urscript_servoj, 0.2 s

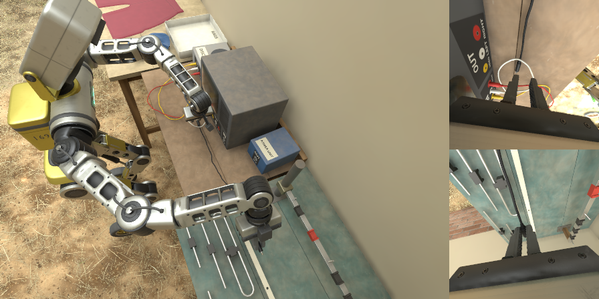R joints 108 59 -95 54 -114 99 -104, 493 -603 1014, 3 -43 -90, 100 6 0, 10. L joints 97 -9 -102 61 -84 102 -19, 456 -29 876, -2 36 -93, -100 -5 1, 22. Torso joints 326. Base. Camera 315 -667 1732, 22 46 -86, 95 -31 7
servoj([1.8921, 1.0347, -1.6601, 0.9433, -1.9888, 1.7250, -1.8153]) # right
rq_move(231) # right
servoj([1.6858, -0.1640, -1.7864, 1.0653, -1.4689, 1.7773, -0.3263]) # left
rq_move(203) # left
set_torso([0.326])
set_base([0.000, 0.000, 0.0000])

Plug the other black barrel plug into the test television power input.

rq_move(254) # right
servoj([1.6598, -0.1393, -1.7633, 1.0717, -1.4858, 1.6913, -0.3510]) # left
set_base([0.000, 0.000, -0.0001])
